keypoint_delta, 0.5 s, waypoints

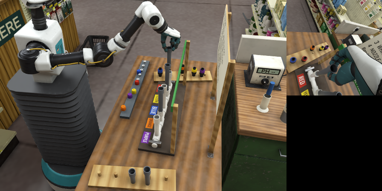R 109 628 1075, 1 100 0, 89 -1 46, 19, tips 15 27 124, 24 61 125, 6 61 125, -10 43 56, -22 42 51. Base. Camera 906, -2 65 76, 100 3 0

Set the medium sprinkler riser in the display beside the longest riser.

R505517502512501507486501493t502514496i499492498m500495499r500500500l500500500 B500500500
